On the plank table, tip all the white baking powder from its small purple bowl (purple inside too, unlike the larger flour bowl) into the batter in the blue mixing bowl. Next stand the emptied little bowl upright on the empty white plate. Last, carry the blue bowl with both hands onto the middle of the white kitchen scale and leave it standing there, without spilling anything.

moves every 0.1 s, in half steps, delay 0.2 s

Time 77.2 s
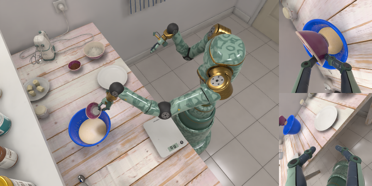C559 R516710455433567468508550586036t500476596i500523597e581734468 L449712356449584482586552500000t500502594i500495597e528701349

L500498500509496499500
L499496502516494498500t500478483
L497496501522492498500
L497496501529490497500
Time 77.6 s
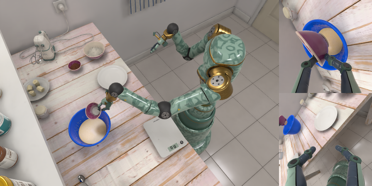C559 R516710455433567468508550586036t500476596i500523597e581734468 L449712356450586486586551506000t500502594i500495597e527700350

L497496501534488496500
L497496501534488496500
L496496500533488498500
L496496499534490501500
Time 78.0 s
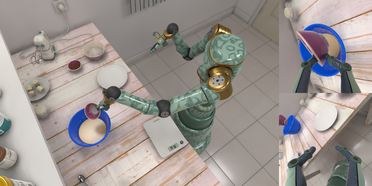C559 R516710455433567468508550586036t500476596i500523597e581734468 L447712356453588502586545525000t500502594i500495597e526698351

L497496497534490501500
L497498497534488501500t500479484i500537450
L497498497533488503500
L498498495533490505500
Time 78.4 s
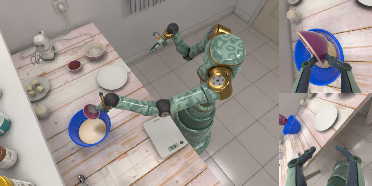C559 R516710455433567468508550586036t500476596i500523597e581734468 L446712356453586519584537540000t500502594i500495597e526697351

L500498494533490505500
L500496494535490505500
L500498494534490507500
L500500494533490509500
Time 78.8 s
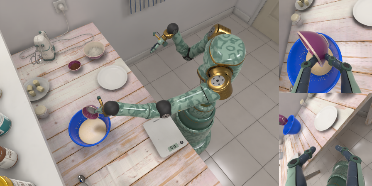C559 R516710455433567468508550586036t500476596i500523597e581734468 L445711355448577538579525557000t500502594i500495597e526698349

L500498494532490511500i500536449
L503498493534490512500
L503498493533490513500
L503500493531488515500
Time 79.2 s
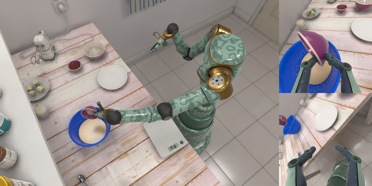C559 R516710455433567468508550586036t500476596i500523597e581734468 L444711354441563550573516566000t500502594i500495597e528701348

L505500493531488515500
L505500493532490517500
L505498493531490519500
L507500494529488518500
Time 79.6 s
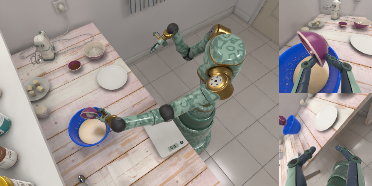C559 R516710455433567468508550586036t500476596i500523597e581734468 L444711352429541558565505576000t500502594i500495597e532709349

L507500494529488518500
L507500494529488520500
L507500494526486521500
L509498495526486521500t500479485i500536448
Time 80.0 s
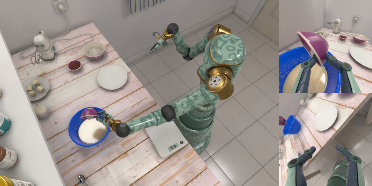C559 R516710455433567468508550586036t500476596i500523597e581734468 L444712350420517558558496581000t500502594i500495597e535715352

L508494497526486521500
L508488497525486523500
L508486497523486522500
L508484497522486520500
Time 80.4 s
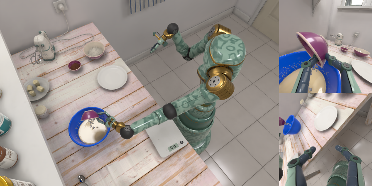C559 R516710455433567468508550586036t500476596i500523597e581734468 L445710349414493550550488586000t500503595i500495597e538719358

L508484497519488518500
L505488498512492513500t500476482i500535451
L504492501508496507500t500474479i500534454
hold
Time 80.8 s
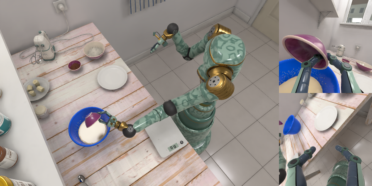C559 R516710455433567468508550586036t500476596i500523597e581734468 L446708348412476540545482588000t500506596i500498595e539721363

hold
hold
hold
hold
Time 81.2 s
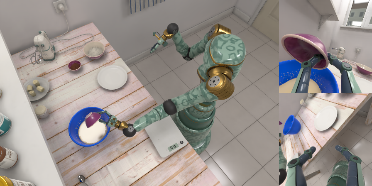C559 R516710455433567468508550586036t500476596i500523597e581734468 L446707348412474539544481588000t500505596i500498595e539721364

Lt500473478i500534456
hold
L504496501
hold
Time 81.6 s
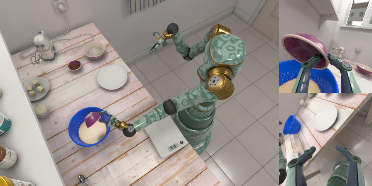C559 R516710455433567468508550586036t500476596i500523597e581734468 L446707348412474539545481588000t500505596i500497595e539721364

hold
L502496501
hold
hold
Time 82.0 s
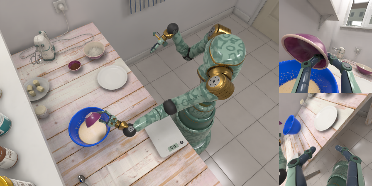C559 R516710455433567468508550586036t500476596i500523597e581734468 L446707348412474539545481588000t500505596i500497595e539721364

L502498501498502499500t500473477i500534457
L502498501493504495500
L502500501489506491500
L499502502484508485500
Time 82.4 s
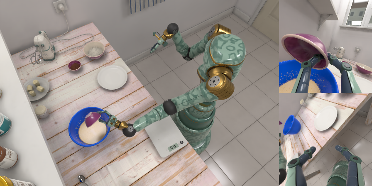C559 R516710455433567468508550586036t500476596i500523597e581734468 L446707348412476541546482587000t500505596i500497595e538721363

L498502506479512483500
L499502508475514481500
L502504516472514484500i500534458
L503506525469512492500
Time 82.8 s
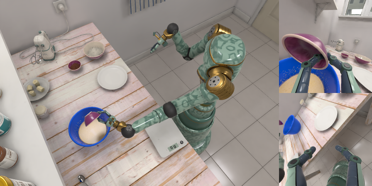C559 R516710455433567468508550586036t500476596i500523597e581734468 L445708349413491549550488586000t500505596i500497595e538720359

L506508535468512498500
L509510542467512502500
L510512545465512506500
L509510547465512507500
